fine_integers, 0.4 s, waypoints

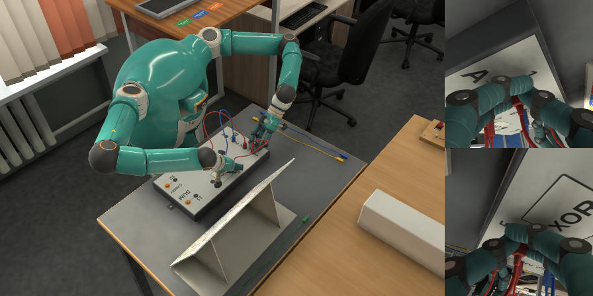R 415 -133 60, 1 62 -78, -93 -28 -23, 0, tips 0 -8 143, 12 -4 142, -12 11 146. L 431 -3 62, -18 -60 -78, 79 -56 24, 0, tips 0 8 144, 12 4 141, -12 -11 147. Base. Camera 951 -895 1109, -43 56 -71, 82 56 -5
41492,-13346,5952,-20941,14385,4887,0,0,-762,14333,1151,-409,14151,-1152,1143,14627,43099,-347,6185,23338,10904,-6047,0,0,756,14399,1152,445,14126,-1151,-1135,14653,0,0,0

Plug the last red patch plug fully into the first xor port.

41378,-13355,5766,-21030,14452,4900,0,0,137,13884,1152,-759,13951,-1151,195,14283,42999,-346,5896,23462,10958,-6052,0,0,-201,13946,1151,794,13976,-1151,-195,14362,-7,-11,0
